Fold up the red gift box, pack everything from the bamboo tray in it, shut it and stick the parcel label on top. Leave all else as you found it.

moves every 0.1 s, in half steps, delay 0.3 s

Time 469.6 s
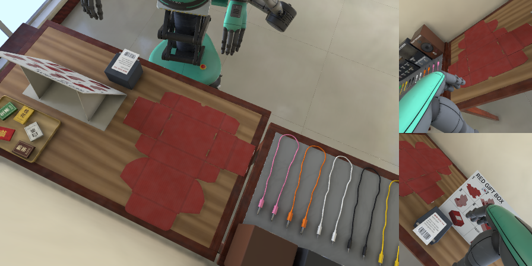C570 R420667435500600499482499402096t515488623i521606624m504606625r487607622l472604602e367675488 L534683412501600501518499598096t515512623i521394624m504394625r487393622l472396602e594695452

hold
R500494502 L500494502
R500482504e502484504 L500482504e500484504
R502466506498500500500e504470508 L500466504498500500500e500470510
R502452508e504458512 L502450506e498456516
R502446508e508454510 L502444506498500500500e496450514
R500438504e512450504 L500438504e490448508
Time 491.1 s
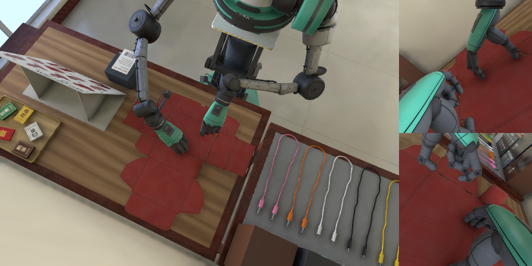C570 R484737328501600498582498443085t516495624i521595626m504596625r488597622l472596606e455682423 L516732341488597477546526585030t516484607i516422608m506456574r490460566l478461559e617708377

L504540566510506494500
L501546542506504496500
L499552522506502496500
L496538506504502498500
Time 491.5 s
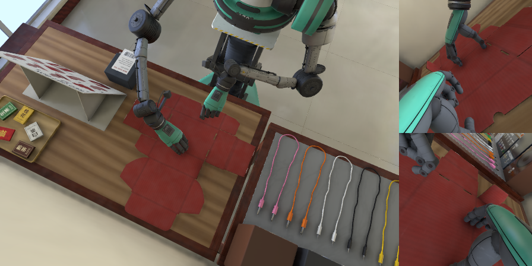C570 R484737328501600498582498443085t516496624i521595626m504596625r488597622l472596606e455682423 L518737360493599489552513584030t516484607i516422608m506456574r490460566l478461559e618711382

hold
L500514498
hold
Lt502501500
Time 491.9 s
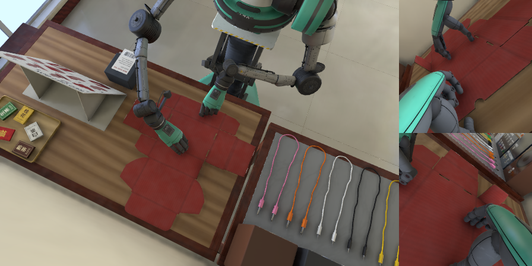C570 R484737328501600498582498443085t516496624i521595626m504596625r488597622l472596606e455682423 L518743365495599491554510584029t515483607i516422608m506456574r490460566l478461559e618712385

R498530502
R500530500 L498514494t503502500
L496514490
L492514484
L489514478
L489514474t504502500
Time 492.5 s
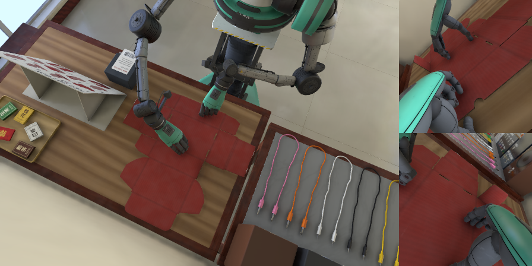C570 R484737328501600498582498443084t516495624i521594626m504595625r488597622l472596606e455682423 L518744365495600492554509584029t514483607i516422608m506456574r490460566l478461559e618712385

L491514474
Lt502501500
hold
hold
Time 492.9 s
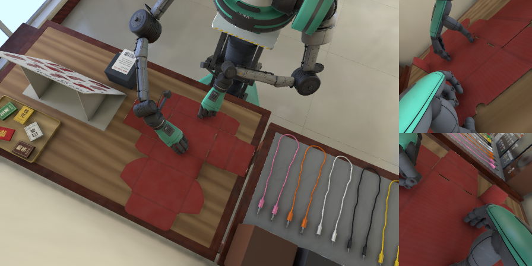C570 R484737328501600498582498443084t515495624i521594626m504595625r488597622l472596606e456682422 L517743363495600493554509584031t517485607i516422608m506456574r490460566l478461559e617712384

L496512488496498502500t500498500
L496506490494498504500t500498499
L494490488494500504500t500497499
L492474486494500502500t500497499
L488456482e486494484
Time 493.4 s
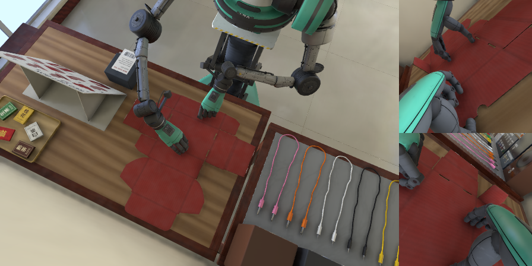C570 R484737328501600498582498443084t515495624i521594626m504595625r488597622l472596606e456682422 L517743362495600492554509584032t517486607i516422608m506456574r490460566l478461559e616712384

L486452482496498502500t499496498e482494482
L490468490498500502500t499499500
hold
Lt499501500
